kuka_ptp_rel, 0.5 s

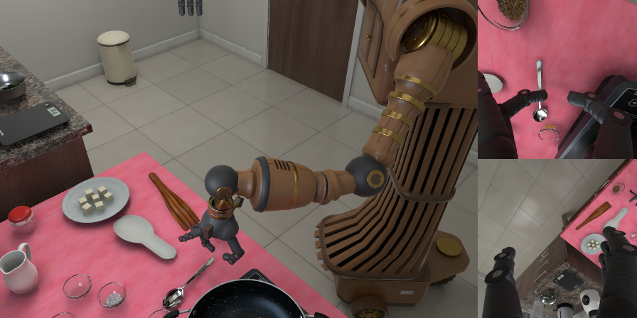R joints 111 -23 5 9 -114 -65, 665 32 528, 0 0 -100, 0 100 0, 126, tips 0 -75 145, 23 74 147, 0 74 147, -23 74 147. L joints 27 36 72 30 -97 -44, 575 541 71, 7 6 -100, -84 54 -3, 26, tips 0 23 129, 23 -102 130, 0 -21 131, -23 -102 130. Torso joints 771. Camera 485 1210 921, 4 -78 -63, -100 -4 -1

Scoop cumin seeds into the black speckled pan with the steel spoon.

R: PTP_REL {A1 2.02, A2 0.13, A3 -3.74, A4 0.64, A5 1.85, A6 -0.29}
L: PTP_REL {A1 5.74, A2 -2.04, A3 -16.66, A4 4.25, A5 15.29, A6 -8.59}
